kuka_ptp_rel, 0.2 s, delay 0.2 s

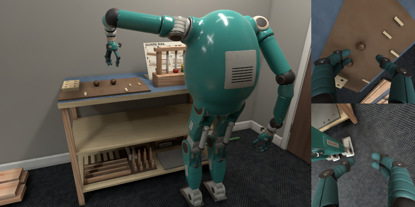R joints -33 17 -15 51 136 -15 -15, -99 -324 413, 30 13 -94, -24 -95 -21, 39, tips 0 -29 145, 12 28 147, -12 28 147. L joints 69 95 -71 87 102 -79 39, 415 533 961, -1 0 -100, -85 -52 1, 59, tips 0 39 146, 12 -37 146, -12 -37 146. Torso joints 485. Base. Camera -1053 707 1237, 89 -29 -37, -31 -95 -1

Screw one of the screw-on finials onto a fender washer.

R: GRIP(39.7)
L: PTP_REL {A1 -2.03, A2 -1.29, A3 -0.47, A4 -1.23, A5 0.08, A6 2.59, A7 2.22}
L: GRIP(59.4)
